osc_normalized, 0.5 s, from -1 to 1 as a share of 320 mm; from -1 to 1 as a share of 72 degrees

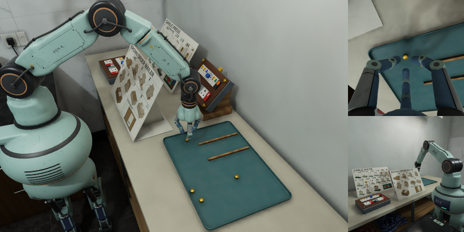R -168 -558 55, 0 1 -100, -69 -73 -1, 28, tips 0 -22 147, 19 11 146, -19 11 147. Base. Camera -887 -254 792, 73 -25 -64, -32 -95 0

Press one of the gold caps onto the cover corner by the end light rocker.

[-0.001, 0.005, -0.085, -0.006, 0.002, 0.000, 0.61, 0.000, 0.000, 0.000, 0.000, 0.000, 0.000, 0.000, 0.000, 0.000, 0.000, 0.000, 0.000]
